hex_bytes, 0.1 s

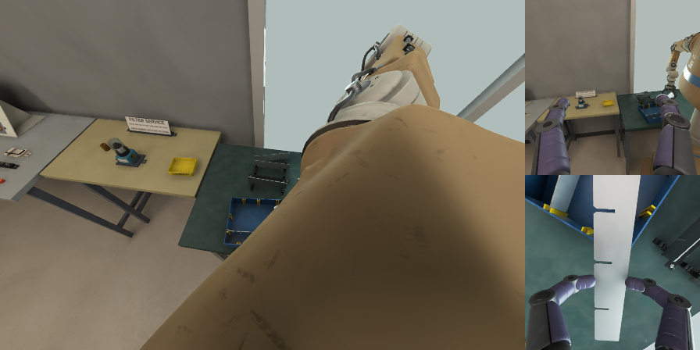R 173 619 309, 0 100 0, -43 0 90, 39, tips 0 -31 131, 0 25 131. L -469 206 -197, 22 7 97, 97 3 -22, 126, tips 0 75 146, 0 -74 147. Base. Head -58 56. Camera 710, 0 83 56, 100 0 0

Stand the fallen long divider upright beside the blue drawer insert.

83D7DE7FF7FA80C720CF2800800800800800800800800800800800800000800800800800800800800800800800800
